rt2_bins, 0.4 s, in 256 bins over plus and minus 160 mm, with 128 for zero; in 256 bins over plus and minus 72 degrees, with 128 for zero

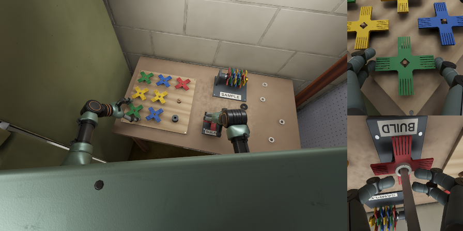R 418 -235 63, 39 1 -92, 24 96 12, 27, tips 0 -25 130, 12 22 132, -12 18 130. L 514 187 27, 33 -59 -73, -90 -42 -6, 99, tips 0 59 146, 12 -57 147, -12 -58 146. Base. Head -4 66. Camera 113 -4 809, 41 -3 -91, -7 -100 0

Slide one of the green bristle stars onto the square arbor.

0 130 123 194 127 128 116 185 128 128 128 128 129 128 128 131 129 128 128 128 128 128 128 87 128 130 129 128 128 128 128 129 129 128 128 128 128 128
